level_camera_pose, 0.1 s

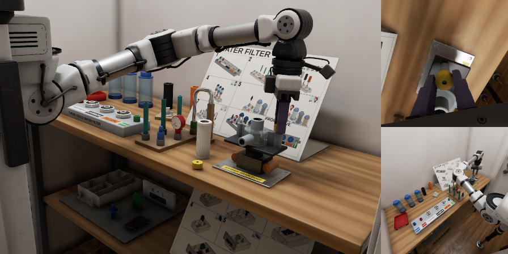R 217 239 784, 0 100 0, -11 0 -99, 24. Base. Camera 365, 1 31 95, 100 -5 0
R554560446500600500489500401024 B500500500

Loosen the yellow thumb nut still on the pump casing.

R554560446500600500495500400014
